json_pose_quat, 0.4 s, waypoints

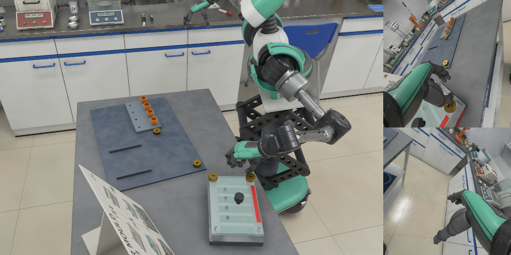R 392 -311 205, 0 0 -100, 100 0 0, 96, tips 15 -12 123, 21 106 124, 4 106 125, -13 107 122, -28 104 102. L 231 584 79, 7 -4 -100, -87 49 -8, 35, tips 13 -25 123, 24 -75 125, 7 -75 125, -10 -40 66, -21 -39 60. Base. Camera 396 1369 844, 0 -79 -61, -100 -2 3
{"right": {"position": [0.392, -0.311, 0.205], "rotation": [0.002, -0.707, -0.707, 0.000], "gripper": 0.096, "thumb": [0.015, -0.012, 0.123], "index": [0.021, 0.106, 0.124], "middle": [0.004, 0.106, 0.125], "ring": [-0.013, 0.107, 0.122], "little": [-0.028, 0.104, 0.102]}, "left": {"position": [0.231, 0.584, 0.079], "rotation": [0.022, -0.504, 0.863, -0.035], "gripper": 0.035, "thumb": [0.013, -0.025, 0.123], "index": [0.024, -0.075, 0.125], "middle": [0.007, -0.075, 0.125], "ring": [-0.010, -0.040, 0.066], "little": [-0.021, -0.039, 0.060]}, "base": [0.000, 0.000, 0.000]}

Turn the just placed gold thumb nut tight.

{"right": {"position": [0.390, -0.308, 0.207], "rotation": [0.000, -0.707, -0.707, 0.000]}, "left": {"position": [0.226, 0.618, 0.074], "rotation": [0.020, -0.509, 0.860, -0.039], "gripper": 0.052, "thumb": [0.015, -0.011, 0.125], "ring": [-0.010, -0.040, 0.065]}, "base": [-0.001, 0.000, 0.003]}
